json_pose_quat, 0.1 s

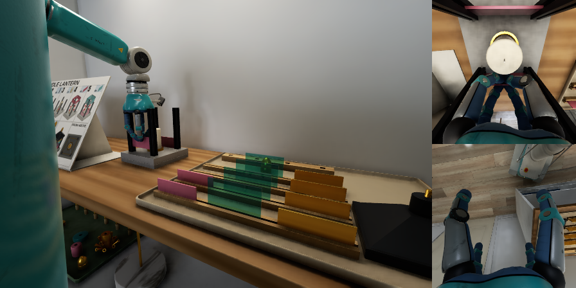R 354 -247 1051, 0 0 -100, 50 86 0, 126, tips 0 -73 123, 72 0 123, 0 72 123, -72 0 123. L 319 660 882, 0 0 -100, 90 -43 0, 3, tips 0 8 122, 8 0 122, 0 -8 123, -8 0 122. Base. Head 51 12. Camera 136 73 985, 61 76 -21, 78 -63 0
{"right": {"position": [0.354, -0.247, 1.051], "rotation": [0.001, 0.261, 0.965, 0.000], "gripper": 0.126, "thumb": [0.000, -0.073, 0.123], "index": [0.072, 0.000, 0.123], "middle": [0.000, 0.072, 0.123], "ring": [-0.072, 0.000, 0.123]}, "left": {"position": [0.319, 0.660, 0.882], "rotation": [0.001, -0.845, -0.535, -0.001], "gripper": 0.003, "thumb": [0.000, 0.008, 0.122], "index": [0.008, 0.000, 0.122], "middle": [0.000, -0.008, 0.123], "ring": [-0.008, 0.000, 0.122]}, "base": [0.000, 0.000, 0.000], "head": [0.895, 0.213]}

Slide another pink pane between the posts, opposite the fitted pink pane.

{"right": {"position": [0.354, -0.246, 1.051]}, "left": {"position": [0.319, 0.661, 0.867], "gripper": 0.000, "thumb": [0.000, -0.002, 0.117], "index": [-0.007, 0.002, 0.114], "middle": [0.000, 0.006, 0.114], "ring": [0.006, 0.002, 0.114]}}
